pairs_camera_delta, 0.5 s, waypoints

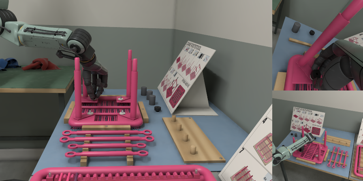R -181 15 1117, -4 96 26, 38 -23 90, 15, tips 13 40 147, 31 74 149, 8 75 149, -13 48 75. Base. Camera 372, 3 -96 -27

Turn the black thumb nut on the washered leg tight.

position x=-1 y=-1 z=+0 rotation rx=-1.1 ry=+35.1 rz=+9.1 grip=-15 thumb thumb_x=+15 thumb_y=+37 thumb_z=-15 index index_x=-3 index_y=-17 index_z=-6 middle middle_x=-1 middle_y=-19 middle_z=-9 ring ring_x=+0 ring_y=+1 ring_z=-5 | base forward=+0 left=+0 turn_left=+0.0
